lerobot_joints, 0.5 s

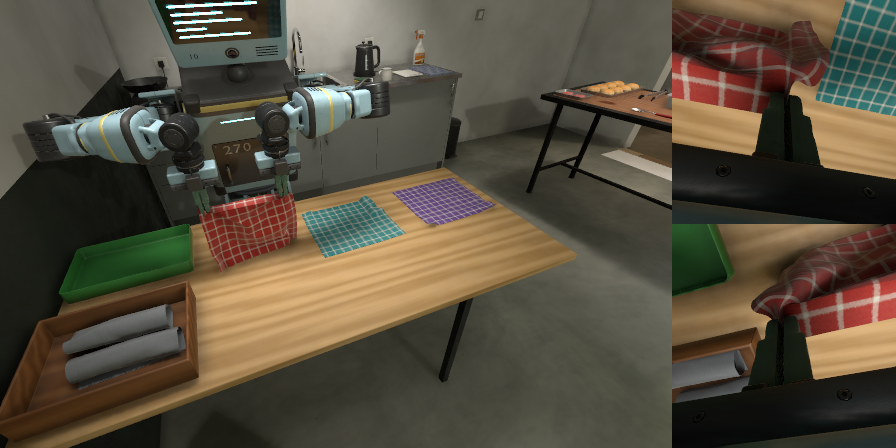R joints 129 43 -93 114 -76 93 -108, 432 -175 226, -5 -1 -100, 1 100 -1, 3. L joints 127 20 -91 103 -75 91 -97, 429 36 224, -6 0 -100, -1 100 0, 3. Torso joints 425. Base. Camera 1232 -75 681, -77 26 -59, 34 94 -4
{"right_j1.pos": 128.6, "right_j2.pos": 42.7, "right_j3.pos": -93.2, "right_j4.pos": 114.2, "right_j5.pos": -75.8, "right_j6.pos": 92.7, "right_j7.pos": -108.1, "right_grip.pos": 3, "left_j1.pos": 126.6, "left_j2.pos": 20.0, "left_j3.pos": -91.1, "left_j4.pos": 103.0, "left_j5.pos": -74.9, "left_j6.pos": 90.7, "left_j7.pos": -96.5, "left_grip.pos": 3, "t1.pos": 424.5, "forward.pos": 0.0, "left.pos": 0.0, "turn_left.pos": 0.0}

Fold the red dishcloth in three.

{"right_j1.pos": 135.8, "right_j2.pos": 44.2, "right_j3.pos": -89.7, "right_j4.pos": 119.6, "right_j5.pos": -66.6, "right_j6.pos": 96.4, "right_j7.pos": -103.0, "right_grip.pos": 5, "left_j1.pos": 132.6, "left_j2.pos": 20.6, "left_j3.pos": -86.6, "left_j4.pos": 108.3, "left_j5.pos": -67.4, "left_j6.pos": 93.9, "left_j7.pos": -90.4, "left_grip.pos": 5, "t1.pos": 423.1, "forward.pos": 0.0, "left.pos": 0.0, "turn_left.pos": 0.0}
